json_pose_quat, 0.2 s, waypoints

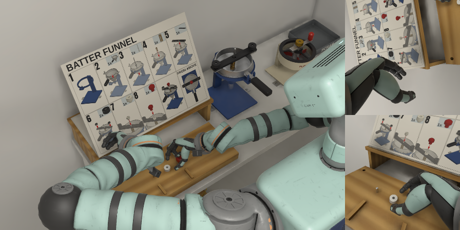R 451 82 63, -1 55 -83, 100 2 0, 19, tips 13 17 105, 13 62 105, 5 37 63. L 485 274 218, 38 60 -71, -85 53 -1, 40, tips 12 -13 104, 18 -66 106, 3 -65 105. Base. Camera -239 542 1230, 55 -37 -75, -57 -82 -1
{"right": {"position": [0.451, 0.082, 0.063], "rotation": [0.207, -0.670, -0.684, -0.202], "gripper": 0.019, "thumb": [0.013, 0.017, 0.105], "index": [0.013, 0.062, 0.105], "middle": [0.005, 0.037, 0.063]}, "left": {"position": [0.485, 0.274, 0.218], "rotation": [0.336, -0.447, 0.809, 0.183], "gripper": 0.040, "thumb": [0.012, -0.013, 0.104], "index": [0.018, -0.066, 0.106], "middle": [0.003, -0.065, 0.105]}, "base": [0.000, 0.000, 0.000]}

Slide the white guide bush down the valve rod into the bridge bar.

{"right": {"position": [0.456, 0.091, 0.051], "gripper": 0.020}, "left": {"index": [0.018, -0.065, 0.105]}}
